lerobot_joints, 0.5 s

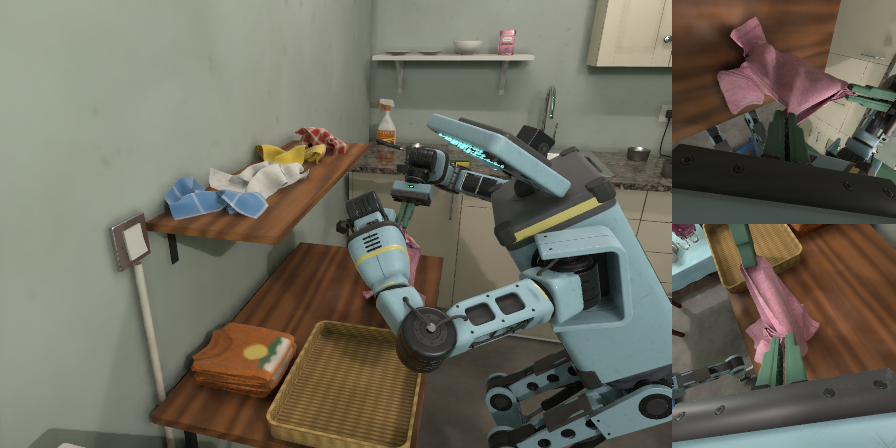R joints 119 45 -61 122 99 -70 4, 454 -61 1007, 17 66 -73, 97 -26 -1, 5. L joints 108 39 -50 105 115 -89 53, 464 94 995, -19 -66 -73, -19 -70 69, 2. Torso joints 305. Base. Camera 321 1162 1491, 24 -90 -37, -97 -26 -1
{"right_j1.pos": 118.9, "right_j2.pos": 44.6, "right_j3.pos": -61.1, "right_j4.pos": 122.2, "right_j5.pos": 98.7, "right_j6.pos": -70.5, "right_j7.pos": 4.3, "right_grip.pos": 5, "left_j1.pos": 108.3, "left_j2.pos": 39.1, "left_j3.pos": -49.7, "left_j4.pos": 105.3, "left_j5.pos": 114.7, "left_j6.pos": -88.8, "left_j7.pos": 53.4, "left_grip.pos": 2, "t1.pos": 304.6, "forward.pos": 0.0, "left.pos": 0.0, "turn_left.pos": 0.0}

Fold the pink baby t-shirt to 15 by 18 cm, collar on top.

{"right_j1.pos": 122.3, "right_j2.pos": 47.0, "right_j3.pos": -56.6, "right_j4.pos": 122.3, "right_j5.pos": 103.6, "right_j6.pos": -69.4, "right_j7.pos": 5.6, "right_grip.pos": 2, "left_j1.pos": 114.2, "left_j2.pos": 37.1, "left_j3.pos": -46.5, "left_j4.pos": 101.1, "left_j5.pos": 122.6, "left_j6.pos": -90.9, "left_j7.pos": 55.3, "left_grip.pos": 0, "t1.pos": 305.0, "forward.pos": 0.0, "left.pos": 0.0, "turn_left.pos": 0.0}
